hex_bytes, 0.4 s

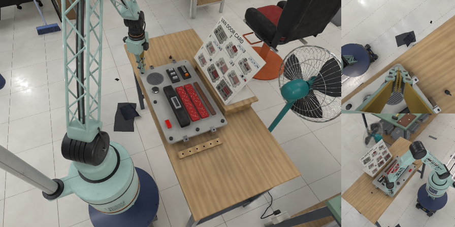R -181 951 1001, 0 100 0, 40 0 91, 0. Base. Camera 1036, 0 82 57, 100 0 0

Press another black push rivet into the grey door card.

7FF803868800800800FF6800800800
